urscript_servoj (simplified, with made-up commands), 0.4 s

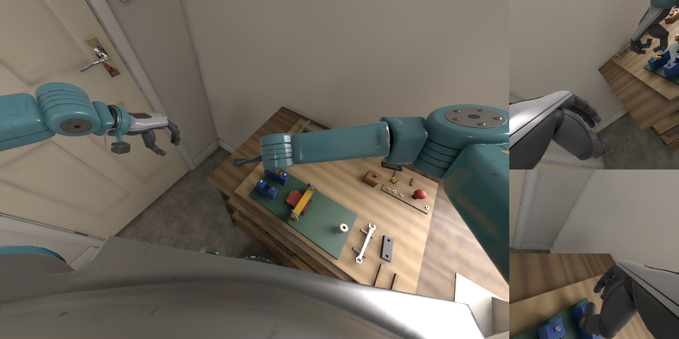R joints 87 10 -106 104 39 -81 102, 454 22 119, 0 0 -100, 100 5 0, 12, tips 17 28 107, 17 66 108, 6 43 74. L joints 100 88 -105 131 63 -48 33, 411 321 199, 0 0 -100, -94 34 0, 33, tips 15 -23 124, 23 -70 126, 7 -71 126. Torso joints 328. Base. Camera 129 12 589, 53 9 -85, 17 -99 0
right: servoj([1.5132, 0.1810, -1.8430, 1.8191, 0.6809, -1.4158, 1.7753])
right: rq_move(224)
right: set_thumb([0.017, 0.028, 0.107])
right: set_index([0.017, 0.066, 0.108])
right: set_middle([0.006, 0.043, 0.074])
left: servoj([1.7406, 1.5275, -1.8381, 2.2872, 1.0936, -0.8381, 0.5776])
left: rq_move(167)
left: set_thumb([0.015, -0.023, 0.124])
left: set_index([0.023, -0.070, 0.126])
left: set_middle([0.007, -0.071, 0.126])
set_torso([0.328])
set_base([0.000, 0.000, 0.0000])

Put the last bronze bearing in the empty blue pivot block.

right: servoj([1.5463, 0.3767, -1.8798, 1.9369, 0.6467, -1.2897, 1.6712])
right: rq_move(208)
right: set_thumb([0.017, 0.024, 0.107])
right: set_index([0.017, 0.070, 0.108])
right: set_middle([0.006, 0.044, 0.074])
left: servoj([1.7427, 1.5284, -1.8362, 2.2894, 1.0956, -0.8412, 0.5775])
left: set_thumb([0.015, -0.022, 0.124])
set_torso([0.327])
set_base([0.000, 0.000, 0.0001])
